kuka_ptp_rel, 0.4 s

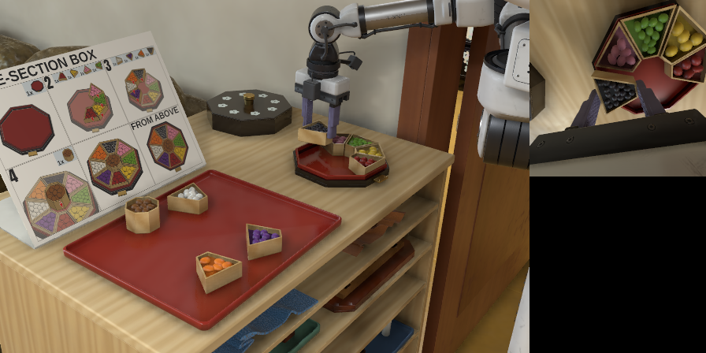R joints 69 109 -97 106 -74 78 125, 708 -139 71, 1 0 -100, -100 2 -1, 57. Torso joints 616. Base. Camera -80 922 630, 59 -66 -46, -74 -67 1

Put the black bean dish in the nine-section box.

PTP_REL {A1 -0.27, A2 -1.54, A3 -2.08, A4 0.34, A5 -1.86, A6 -1.76, A7 0.64}
GRIP(52.9)
